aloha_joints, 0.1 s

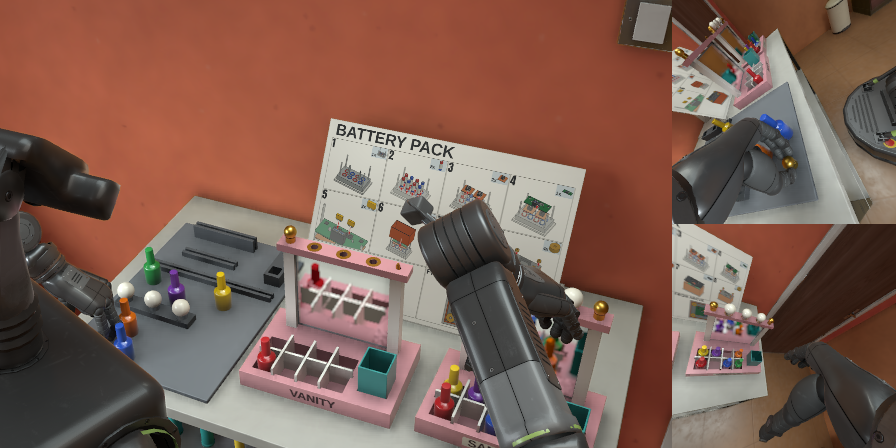R joints 106 63 -73 117 -107 98 -116, 458 -291 344, 0 0 -100, 96 -26 0, 96, tips 15 -12 123, 21 106 124, 4 106 125, -13 107 122, -28 104 102. L joints 91 102 -118 117 114 -39 -65, 278 387 35, 0 0 -100, -53 85 0, 17, tips 15 -30 124, 24 -62 126, 6 -64 125, -10 -40 66, -21 -39 59. Torso joints 265. Camera -201 -626 1039, 59 55 -59, 68 -73 -1
[1.582, 1.775, -2.063, 2.034, 1.982, -0.677, -1.139, 0.18, 0.015, -0.030, 0.124, 0.024, -0.062, 0.126, 0.006, -0.064, 0.125, -0.010, -0.040, 0.066, -0.021, -0.039, 0.059, 1.842, 1.095, -1.282, 2.037, -1.875, 1.706, -2.022, 1.00, 0.015, -0.012, 0.123, 0.021, 0.106, 0.124, 0.004, 0.106, 0.125, -0.013, 0.107, 0.122, -0.028, 0.104, 0.102, 0.265]

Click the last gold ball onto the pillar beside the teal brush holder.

[1.582, 1.775, -2.063, 2.034, 1.982, -0.677, -1.138, 0.11, 0.015, -0.034, 0.124, 0.024, -0.058, 0.126, 0.006, -0.061, 0.125, -0.010, -0.040, 0.065, -0.022, -0.040, 0.059, 1.842, 1.095, -1.282, 2.037, -1.875, 1.706, -2.022, 1.00, 0.015, -0.012, 0.123, 0.021, 0.106, 0.124, 0.004, 0.106, 0.125, -0.013, 0.107, 0.122, -0.028, 0.104, 0.102, 0.265]
